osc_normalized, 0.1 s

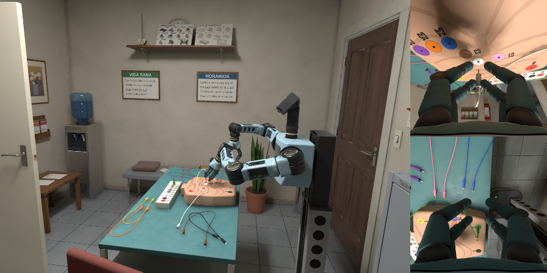R 365 -323 197, 0 -8 -100, -100 0 0, 23, tips 18 -20 131, 19 20 131, -19 20 131, -19 -19 131. L 509 -126 126, 46 -14 -88, 31 95 1, 17, tips 19 17 131, 19 -17 131, -19 -11 130, -19 10 130. Base. Camera 300 1440 693, 15 -97 -19, -99 -16 2

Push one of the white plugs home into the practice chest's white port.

[0.000, 0.000, 0.000, 0.000, 0.000, 0.000, 0.58, 0.000, 0.000, 0.000, 0.000, 0.000, 0.000, 0.000, 0.000, 0.000, 0.000, 0.000, 0.000, 0.003, 0.000, -0.008, 0.000, 0.000, 0.000, 0.70, 0.000, 0.000, 0.000, 0.000, 0.000, 0.000, 0.000, 0.000, 0.000, 0.000, 0.000, 0.000, 0.000, 0.000, 0.000]
